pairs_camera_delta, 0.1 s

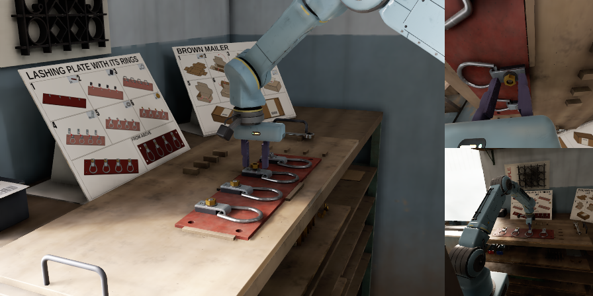R 57 29 1091, 2 96 27, -93 -7 35, 32. Base. Camera 1187, -2 -96 -26

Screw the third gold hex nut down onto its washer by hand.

position x=-1 y=+2 z=-7 rotation rx=-0.5 ry=-26.5 rz=-7.3 | base forward=+0 left=+0 turn_left=+0.0
